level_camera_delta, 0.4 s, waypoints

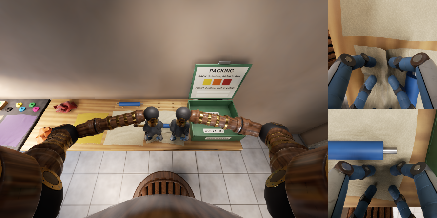R 102 855 351, 0 100 0, 70 0 -71, 50, tips 0 -35 178, 35 0 178, -1 35 178, -34 1 178. L -68 856 352, 0 100 0, -70 0 71, 46, tips 0 32 178, 32 0 178, 0 -33 178, -32 0 178. Base. Head 0 56. Camera 873, 0 83 56, 100 0 0

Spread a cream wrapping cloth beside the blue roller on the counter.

R500502500500500500507t500497501i502499501m501503501r496498501 L500501500500500500511t500506503i505500502m500495502r494499503 B500500500
